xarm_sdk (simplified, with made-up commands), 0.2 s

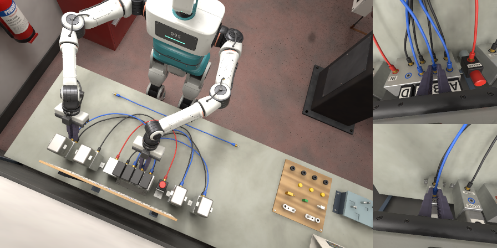R 701 -259 111, 46 0 -89, 0 100 0, 12. L 703 92 111, 45 -1 -89, 3 100 0, 12. Base. Camera 827 212 1241, -33 -1 -94, -37 92 12
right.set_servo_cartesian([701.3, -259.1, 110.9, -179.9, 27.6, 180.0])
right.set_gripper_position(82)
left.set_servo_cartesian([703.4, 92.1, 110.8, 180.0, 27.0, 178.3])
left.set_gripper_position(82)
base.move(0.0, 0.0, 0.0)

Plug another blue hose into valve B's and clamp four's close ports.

right.set_servo_cartesian([720.6, -259.9, 110.9, -180.1, 29.4, 179.9])
right.set_gripper_position(2)
left.set_servo_cartesian([722.3, 92.2, 110.7, 180.1, 29.1, 178.3])
left.set_gripper_position(0)
